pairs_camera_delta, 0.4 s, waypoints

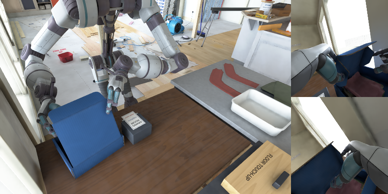R -347 119 755, 86 50 -11, -35 43 -83, 72, tips 21 -5 153, 22 121 154, 8 55 93. L -168 53 795, -28 96 1, -26 -9 96, 23, tips 21 -28 153, 22 -89 155, 9 -54 90. Base. Camera 736, 3 -79 -61

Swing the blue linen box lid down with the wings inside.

R: position x=-5 y=+1 z=+7 rotation rx=+1.5 ry=-0.5 rz=-0.7 grip=-1 thumb thumb_x=+0 thumb_y=+0 thumb_z=+0 index index_x=-1 index_y=-2 index_z=+1 middle middle_x=+0 middle_y=+0 middle_z=+0 | L: position x=-7 y=+1 z=+9 rotation rx=-2.9 ry=+1.6 rz=-2.5 grip=-1 thumb thumb_x=+1 thumb_y=+0 thumb_z=+0 index index_x=+0 index_y=+1 index_z=+0 middle middle_x=+0 middle_y=+0 middle_z=+0 | base forward=+0 left=+0 turn_left=+0.0
